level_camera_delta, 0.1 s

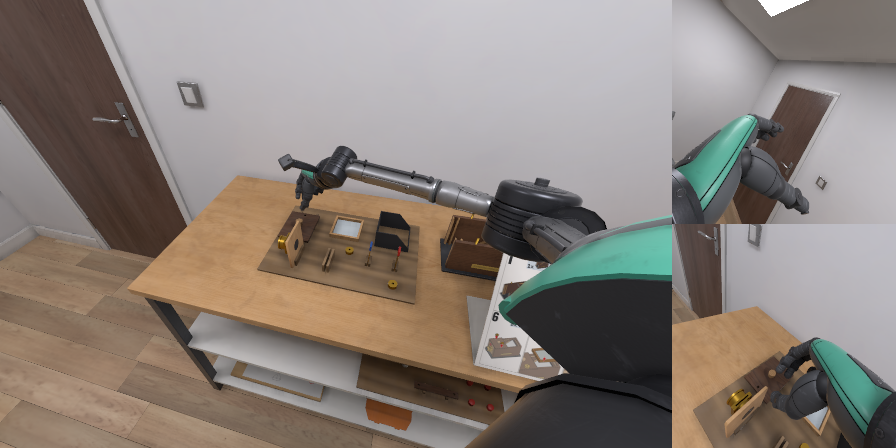R -89 456 611, -33 94 5, -17 -12 98, 27, tips 15 26 124, 24 68 125, 6 68 125, -10 40 66, -21 39 60. L -587 -15 16, 27 15 95, 85 44 -31, 96, tips 15 12 123, 21 -106 124, 4 -106 125, -13 -107 122, -28 -104 102. Base. Head -30 41. Camera 666, 0 66 75, 100 0 0

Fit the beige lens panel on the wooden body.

R492506497511474488500t500500500i500500500m500500500r500500499l499500500 L500500500 B500500500 E501499
